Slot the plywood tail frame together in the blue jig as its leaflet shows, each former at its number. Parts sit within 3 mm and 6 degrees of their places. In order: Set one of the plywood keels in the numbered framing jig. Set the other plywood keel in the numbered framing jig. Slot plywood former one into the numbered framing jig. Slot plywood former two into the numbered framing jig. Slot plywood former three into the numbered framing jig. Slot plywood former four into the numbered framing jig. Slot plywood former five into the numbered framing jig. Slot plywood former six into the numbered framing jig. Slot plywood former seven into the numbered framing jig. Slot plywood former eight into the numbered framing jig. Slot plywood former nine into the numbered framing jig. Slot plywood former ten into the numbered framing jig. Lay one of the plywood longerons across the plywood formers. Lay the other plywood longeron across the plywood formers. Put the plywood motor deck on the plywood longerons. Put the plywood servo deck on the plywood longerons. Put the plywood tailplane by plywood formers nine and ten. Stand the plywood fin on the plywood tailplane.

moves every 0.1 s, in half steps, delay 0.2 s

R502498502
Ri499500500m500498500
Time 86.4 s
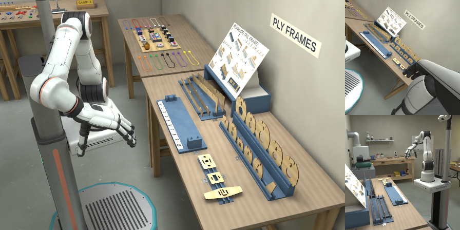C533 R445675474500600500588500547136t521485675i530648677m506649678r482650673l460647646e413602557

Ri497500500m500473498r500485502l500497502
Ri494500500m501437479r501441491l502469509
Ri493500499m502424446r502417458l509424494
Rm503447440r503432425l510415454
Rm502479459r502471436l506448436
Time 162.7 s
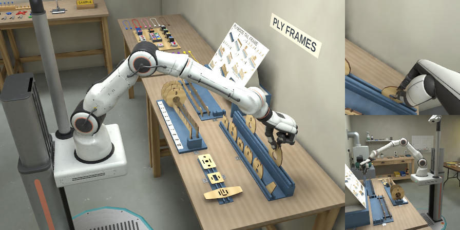C533 R610717527510600501598490519000t521552677i524572678m509562602r486557591l470555582e476620524

R498466499t501514496i502486495m500500496r500500496
R491460507500496500500t501512496i502485494m500500496r500501496l500501497
R478454520500492500500m500500496r500501496l500501497
R459452539500484500500m500500496r500501496l500501497
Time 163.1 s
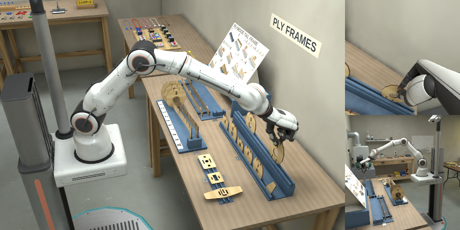C533 R610712527510599501598490519000t522557676i524576678m509562596r486557586l471556577e475619524

R440456558500476500500m500501496r499501497l500501497
R429462571502470501500
R426470574501468503500t502512496i502485495m500502498r499502498l500501499
R425478576501468503500
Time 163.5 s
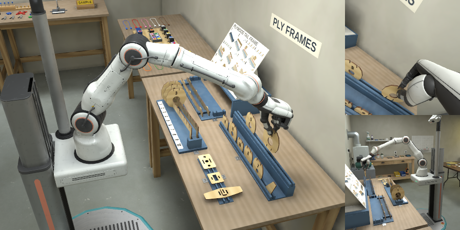C533 R601701537511599502594489533000t521556676i524576678m509562591r486558581l470558573e464611527

R425482576501468503500
R423484577501466503500r500502499
R423486577501466503500
R423488577503466503500
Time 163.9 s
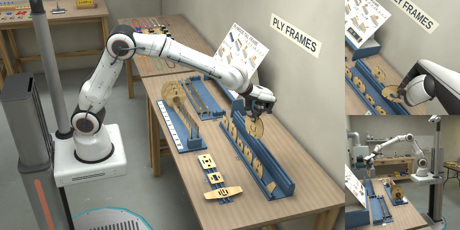C533 R587697552510599504585489552000t521556676i523576678m509564589r486559580l469559573e456606530

R423490577503468503500
R423492577501466503500
R423494577501466503500
R423494575503468503500
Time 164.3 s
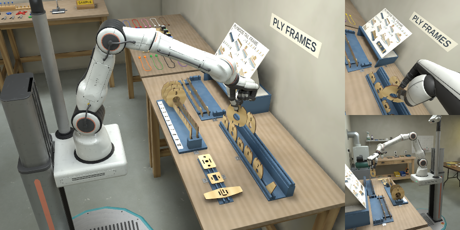C533 R571695569509599506570490571000t521556676i523576678m509564589r486561580l469559572e448602532

R423496575503468503500
R423496577501466503500
R423498577501466503500
R422500579501466503500
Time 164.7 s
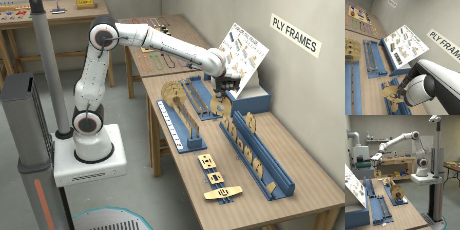C533 R554694586507599508550490586000t521556676i523576678m509564589r486561580l469559572e441600534

R423502577501468503500
R423504575503468503500
R423506575503466503500
R425508578501466503500
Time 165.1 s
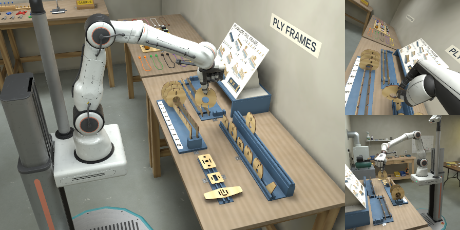C533 R538694603504600509528490596000t521556676i523576678m509564589r486561580l469559572e437599537

R425512578501468503500
R425516576502468501500
R427524572502468501500
R439532559503474503500
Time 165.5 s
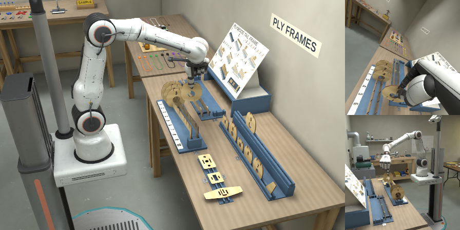C533 R519696622501600509501491600000t521556676i523576678m509564589r486561580l469559572e437600541

R455538544503482503500
R474536525502490501500
R489528507502496501500
R497520497
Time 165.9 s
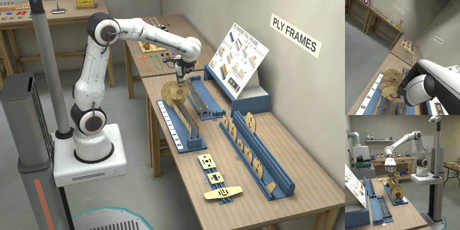C533 R509703634499600510484490598000t521556676i523576678m509564589r486561580l469559572e439601545

R499514496
R501506498
hold
hold
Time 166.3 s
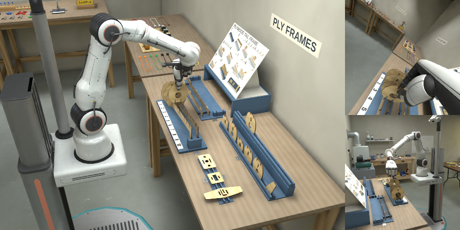C533 R507708635499599510483490598000t521556676i523576678m509564589r486561580l469559572e441602546

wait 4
R498498495
hold
hold
hold
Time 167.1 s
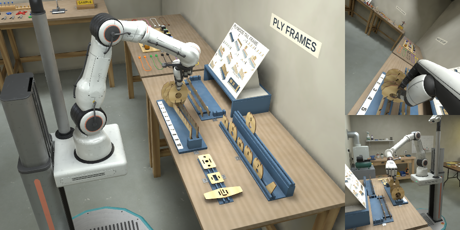C533 R507708635499599510483490598000t521556676i523576678m509564589r486561580l469559572e441602546

R499504497503498499500
R499512496
R500518494
R499520496
R499524497
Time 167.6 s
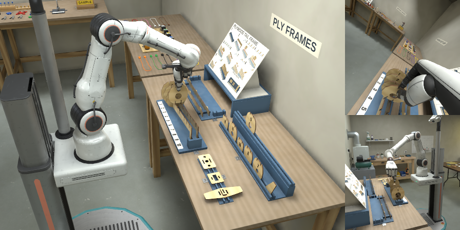C533 R508710634499599511482489598000t521556676i523576678m509564589r486561580l469559572e442602547

R499530497
R498530499
R498526499
R498518499
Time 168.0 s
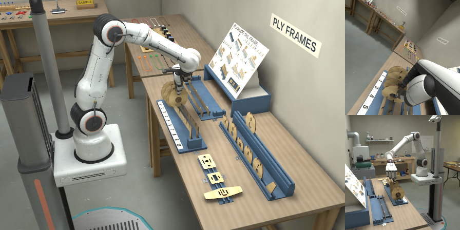C533 R508715634499599511482489598000t521556676i523576678m509564589r486561580l469559572e444603548

R499510497
hold
hold
R499498497
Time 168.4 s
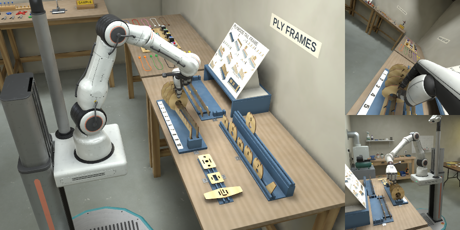C533 R507720635499599511482489598000t521556676i523576678m509564589r486561580l469559572e446604549

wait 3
Rt502507498i502491497
Rt500501500i500498500
Rt500499500i500501500
Rt500499500i500501500
Rt500498499i500502499
Rt500498500i499502500
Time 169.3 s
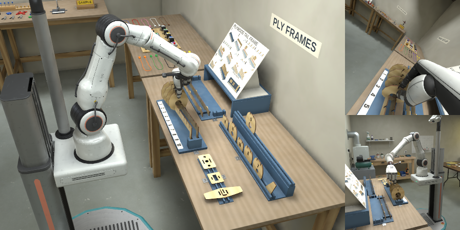C533 R507720635499599511482489598000t521555676i523577679m509564589r486561580l469559572e446604549

Rt500494500i498508499m500498504r500499502l500499502
Ri499506500m500497506r501495505l499499505
Rt500497501m500499511r501497508l500498504
Rm499500508r500499505l501498507
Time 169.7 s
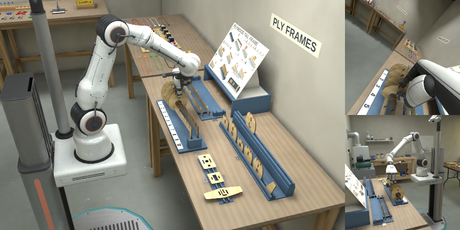C533 R507720635499599511482489598000t521552676i523580678m509563590r486561580l469559573e446604549

R499494497m499500507r499500504
R499488497m500500503r499500503l500501504
R499480497m500500503r500500503l501500502
R499470497m500500503r500500503l501500502
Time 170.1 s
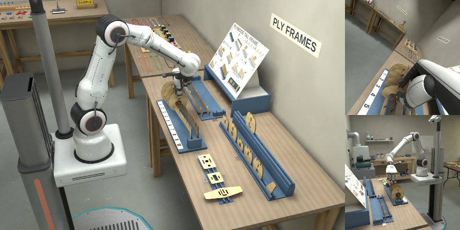C533 R507720635499599511482489598003t521548677i522584678m509562602r486557588l469556581e446604549

R504462495500502500500r500500503
R519456488500510500500r500500503l500499502
R536456476500520500500
R555462464500528500500
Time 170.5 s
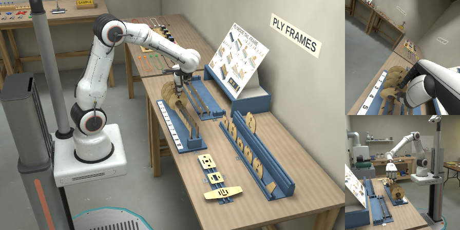C533 R508714634500599511482489598003t521549677i522584678m509561605r486557592l470556583e444603547

R567472458500534500500
R573478455500538500500
R571484455498538499500
R573486455499538497500
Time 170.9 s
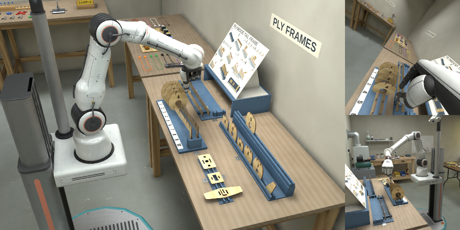C533 R519706628501599511502488599003t521549677i522584678m509561606r486557594l469555585e441601543

R572488457499538497500
R572490457499538497500
R573492455499538497500
R573494455501538498500
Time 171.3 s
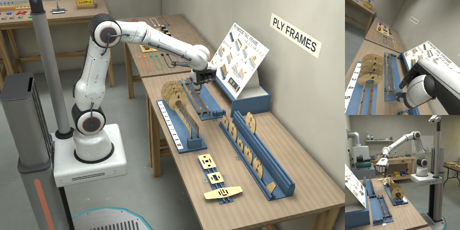C533 R537703617504599510534489593003t521549677i522584678m509561606r486557594l469555585e442601541

R572496457499538497500
R572498457499540497500
R572498457499540497500
R572498457499538497500
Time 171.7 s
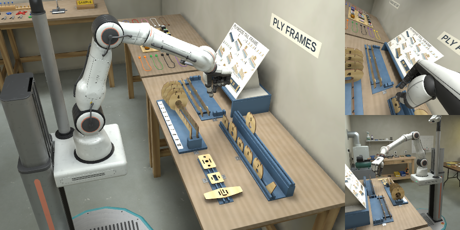C533 R551702609506599509556489582003t521549677i522584678m509561606r486557594l469555585e444602540

R572500457499538497500
R572502457499538497500
R572506457499538497500
R572508457497538497500
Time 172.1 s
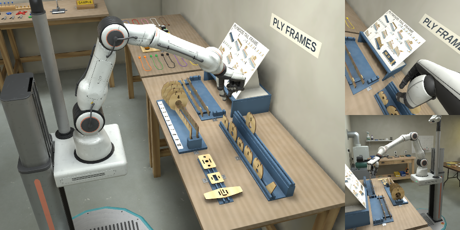C533 R568702599508599507578490562003t521549677i522584678m509561606r486557594l469555585e449603541

R572512457497538497500
R571518459499538497500
R564526461499534497500
R545536473497524497500
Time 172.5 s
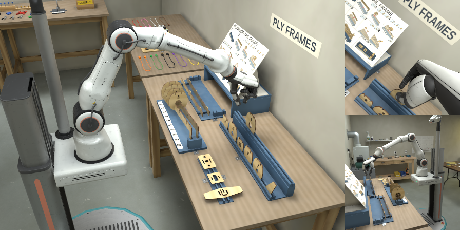C533 R584704590509600504592490538003t521549677i522584678m509561606r486557594l469555585e456607542

R524542485497514497500
R508542494
R501538498
R498532499
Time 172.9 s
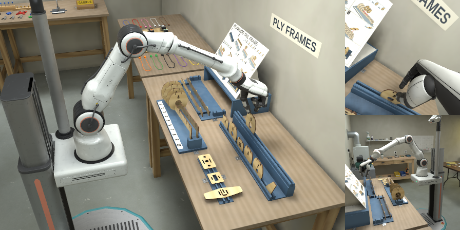C533 R594711583510600502598490520003t521549677i522584678m509561606r486557594l469555585e465612544

R498520499500500500500
R498508499
hold
hold
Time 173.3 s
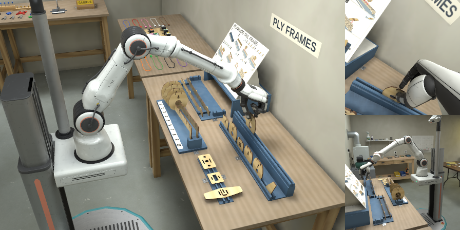C533 R595718583510599502598490519003t521549677i522584678m509561606r486557594l469555585e467614545

hold
Rt500506500i500495500
hold
Rt500506500i501494500
Rt500506500i501494500
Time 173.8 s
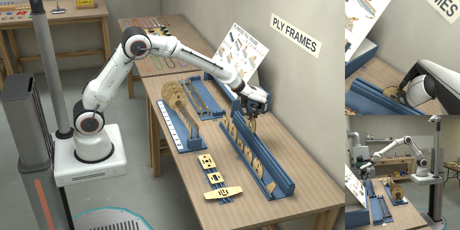C533 R595718583510599502598490519000t521552677i522582679m509561606r486557594l469555585e467614545

R499494497t500501500i501494500
R499486497t501505498i501496498m500500499l501500499
R499476497t501510496i501492496m500500496r500500496l501501497
R498468499t502517494i502488494m500499495l501501496
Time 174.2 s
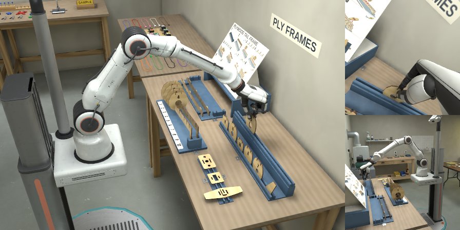C533 R595718583510599502598490519000t521554678i523577679m509561606r486557594l469555585e467614545

R493462502500498500500i502486495m500500495r500500496l501501496
R478456507500490500500m500500495r500500496l501501496
R461456516500480500500m500500495r500500496
R443462525500472500500m500500496r500501496l500501497
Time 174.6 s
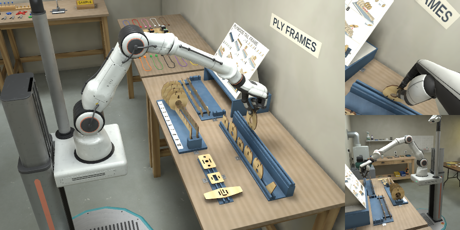C533 R594711584510599502597490521000t521557676i523577678m509561600r486557589l470557580e465612544

R433470530500466500500m500500496r500501496l500501497
R428476530502462501500m500500496r499501496l500501497
R428480532501462503500m500500496r499501496l500501497
R430484531501462503500
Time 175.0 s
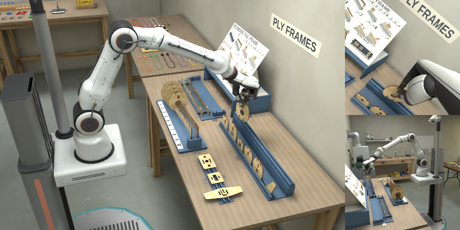C533 R581704590511599503590489542000t521557676i523576678m509562594r486558584l470558576e456607542

R429486533501462503500m500501497r500502498l500501498
R428488532503462503500
R428488532503462503500m500502498r500502498
R428490530501462503500
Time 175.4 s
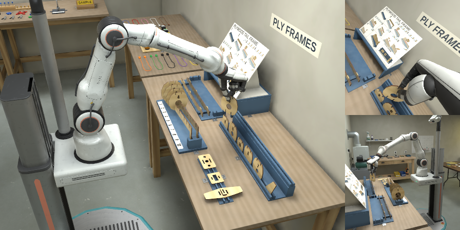C533 R566700597510599505575489565000t521557676i523576678m509562590r486559581l469559573e448603540

R428492530501462503500
R428494532501462503500
R429494533501464503500
R428496532501462504500
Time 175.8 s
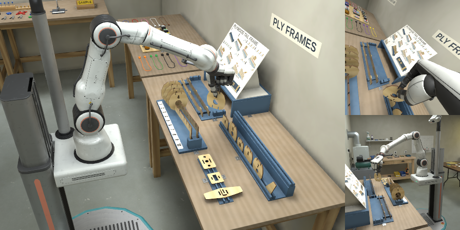C533 R551699604508599508554489584000t521557676i523576678m509564589r486560579l469560572e442601539

R428498530501462504500
R428500530501462503500
R428500530501462503500
R430504531501462504500
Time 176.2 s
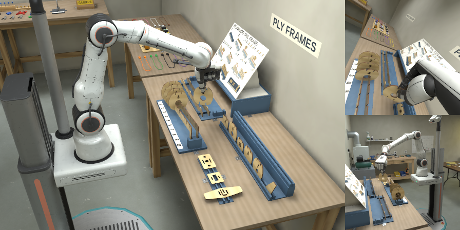C533 R536698612505599509529490595000t521557676i523576678m509564589r486560579l469560572e439600539

R430508531501464504500
R429512533501464503500
R433516530501464503500
R443526523499470502500
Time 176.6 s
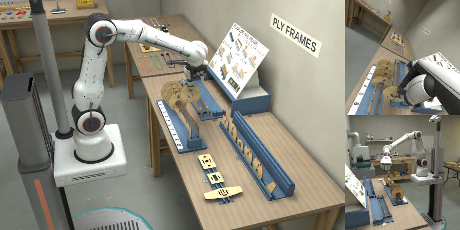C533 R521699619502599510502490599000t521557676i523576678m509564589r486560579l469560572e438600540

R461532514499480502500
R481530506
R496522501501498503500
R499514497
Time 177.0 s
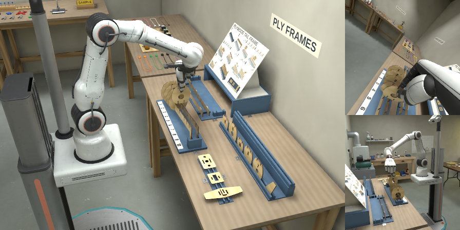C533 R510705624500599510483490598000t521557676i523576678m509564589r486560579l469560572e439600542

R499508497
hold
hold
hold
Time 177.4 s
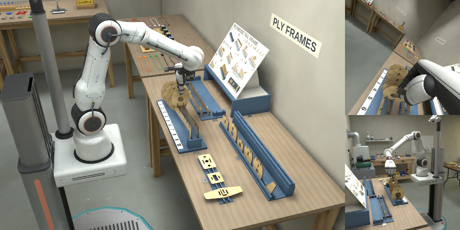C533 R510708624499599510482490598000t521557676i523576678m509564589r486560579l469560572e441601543

R499506497
R499514497501500498500
R499518497
R499518497
R499524497
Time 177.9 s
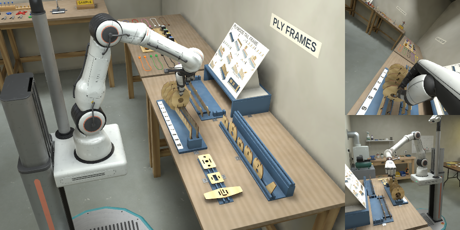C533 R510710624500599511482489598000t521557676i523576678m509564589r486560579l469560572e441601543

R499530497
R499530497
R499524497t502513495i503485494r499501500
R498516499
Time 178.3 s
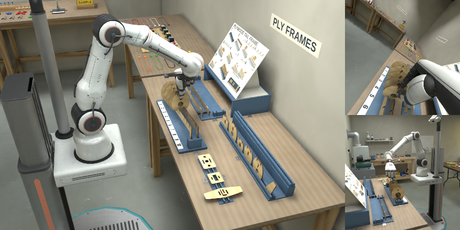C533 R510716624500599511482490598000t521557676i523576678m509564589r486560579l469560572e444602545

R498510499
hold
hold
R499498497
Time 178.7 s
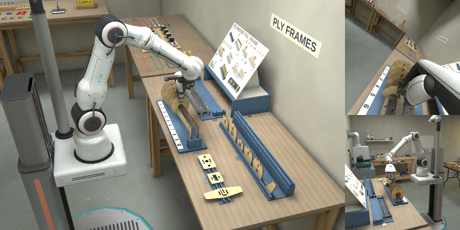C533 R510719625500599511482489598000t522556676i524575678m509564589r485561580l469560572e445603546

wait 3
Rt501509498i501492497
Rt500501500i500499500
Rt500499500i500501500
Rt500498500i500501500
Rt500498499i500502499
Rt500498500i500502500
Rt500496500i499506500m500498504r501498503l500498503
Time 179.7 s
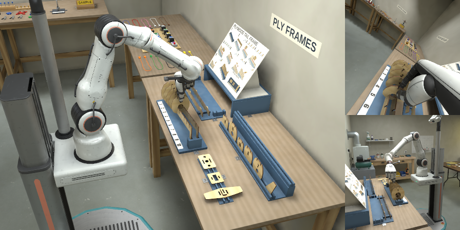C533 R510719625500599511482489598000t521554677i524577678m509564589r485561580l469560572e445603546

Rm500499506r501496505
Rm500499511r501497509l500497508
Rm500499508r500500506l500499505
R499490497t500499500i499501500m500501505r499500504l501500503
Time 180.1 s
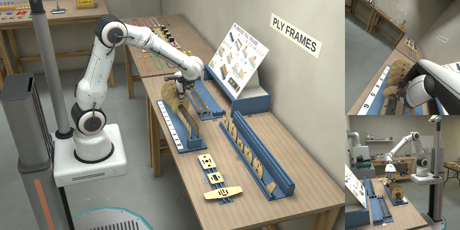C533 R510719625500599511482489598001t521550676i523582678m509563593r486559583l469558575e445603546

R499472497m500500503r499500503l501500502
R504458495500502500500m500500503r500500503l501500502
R515456486500512500500m499500503r500500503l500500502
R531464479502522501500m499500503r500500503l500500502
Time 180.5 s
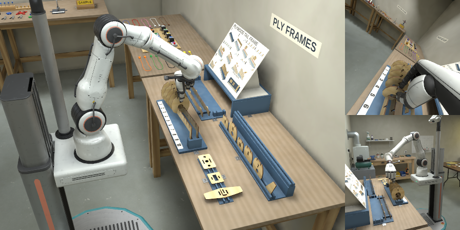C533 R510717625500599511482489598003t521549676i522584678m509563601r486557590l469557580e444602545

R542476470502530501500
R550488464500536500500
R551496463500538500500l501499501
R550498464500538500500
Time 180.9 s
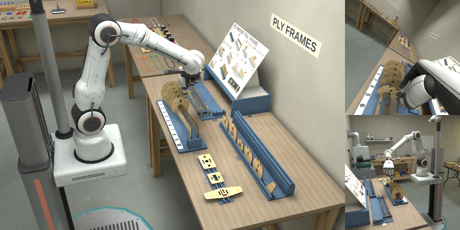C533 R517710621501599511497489599003t521549676i522584678m508562605r486557593l469556583e440601542

R552502465499538497500l501499501
R552502465499536497500
R552504465499536497500
R550504464499538497500
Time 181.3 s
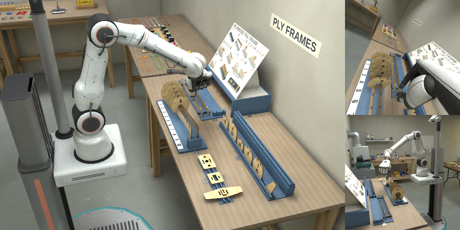C533 R528709613503599511526489596003t521549676i522584678m508562605r486557594l470555584e439600539

R550506464499538497500
R552506465499538497500
R552508467501538498500
R550510466501538498500
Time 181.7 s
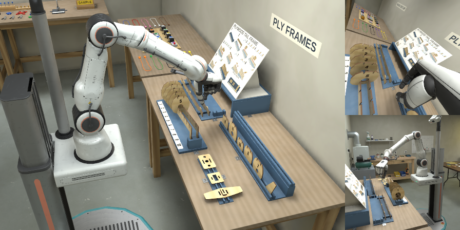C533 R540711605506599509551489585003t521549676i522584678m508562605r486557594l470555585e439600538

R550512464499538497500
R552512467499536497500
R552512467498536499500
R547514468496534499500
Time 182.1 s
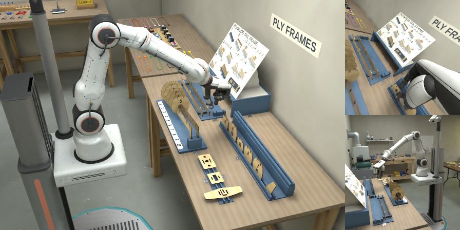C533 R552713598508599508573489567003t521549676i522584678m508562605r486557594l470555585e441601539

R539514473497530497500
R533512478499526497500
R531512477499524497500
R531512479499522497500
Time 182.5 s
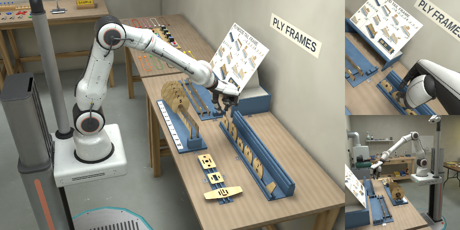C533 R562716591509599505588490547003t521549676i522584678m508562605r486557594l470555585e446602540

R528516480498520499500
R528516480498520499500
R526518479499518497500
R521530482499516497500
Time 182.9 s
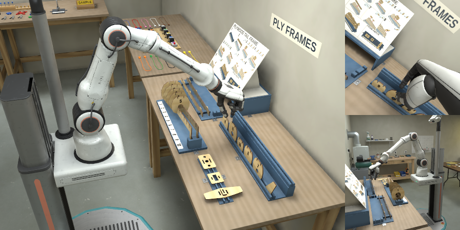C533 R569719587509599504594490531003t521549676i522584678m508562605r486557594l470555585e450604542

R517540487499512497500
R509542493498506499500
R503536497
R499526497
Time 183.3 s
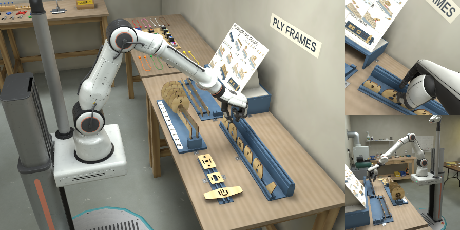C533 R574726584510599503598490519003t521549676i522584678m508562605r486557594l470555585e456607544

R499518497
R500508500
hold
R498498499
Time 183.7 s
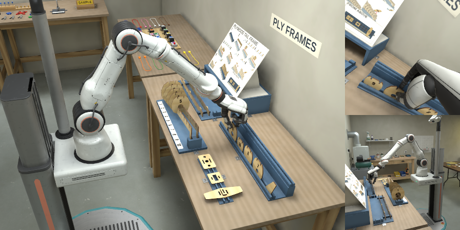C533 R574733584510599502598490519003t521549676i522584678m508562605r486557594l470555585e459609545

hold
Rt500503500i500497500
Rt500504500i500496500
Rt500504500
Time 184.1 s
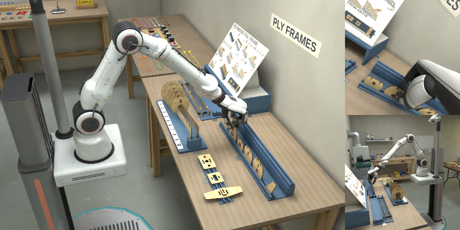C533 R575733584510599502598490519003t521549676i522584678m508562605r486557594l470555585e460609545

Rt500504500i500496500
Rt500504500i500496500
Rt500504500i500496500
Rt500499500i501495500
